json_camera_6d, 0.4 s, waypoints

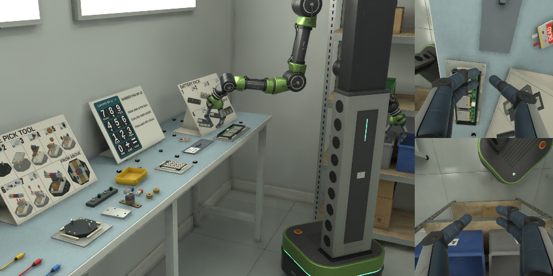R 1064 8 2620, 0 95 31, -93 -12 36, 43, tips 0 -30 145, 12 29 147, -12 29 147. L 39 -71 2385, 1 95 31, -91 -12 40, 18, tips 0 18 146, 12 -17 146, -12 -17 147. Base. Camera 1632, 0 -95 -31
{"right": {"position": [1.064, 0.008, 2.620], "rotation": [-0.377, 0.288, -0.880, -0.926, -0.115, 0.359], "gripper": 0.043, "thumb": [0.000, -0.030, 0.145], "index": [0.012, 0.029, 0.147], "middle": [-0.012, 0.029, 0.147]}, "left": {"position": [0.039, -0.071, 2.385], "rotation": [-0.416, 0.287, -0.863, -0.909, -0.122, 0.398], "gripper": 0.018, "thumb": [0.000, 0.018, 0.146], "index": [0.012, -0.017, 0.146], "middle": [-0.012, -0.017, 0.147]}, "base": [0.000, 0.000, 0.000]}

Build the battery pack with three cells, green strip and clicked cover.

{"right": {"position": [1.064, 0.008, 2.620], "rotation": [-0.377, 0.288, -0.880, -0.926, -0.115, 0.359], "gripper": 0.043, "thumb": [0.000, -0.030, 0.145], "index": [0.012, 0.029, 0.146], "middle": [-0.012, 0.029, 0.146]}, "left": {"position": [-0.045, -0.016, 2.270], "rotation": [-0.424, 0.280, -0.861, -0.906, -0.136, 0.402], "gripper": 0.017, "thumb": [0.000, 0.019, 0.146], "index": [0.012, -0.017, 0.146], "middle": [-0.012, -0.017, 0.147]}, "base": [0.000, 0.000, 0.000]}
